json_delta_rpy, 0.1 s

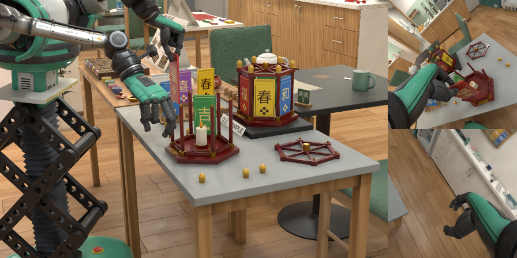R 511 -462 986, 2 -1 -100, 87 -50 2, 50, tips 15 14 124, 24 79 125, 6 80 125, -10 40 66, -22 39 59. L 473 -74 1084, 3 3 -100, -80 -59 -4, 0, tips 16 -37 125, 17 -52 126, 6 -44 64, -10 -43 57, -22 -41 52. Base. Camera 830 -1666 1398, -18 93 -32, 98 18 -3

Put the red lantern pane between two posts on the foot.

{"right": {"grip": 0.53}, "left": {"position": {"x": -0.1, "y": 0.4, "z": -16.3}}}
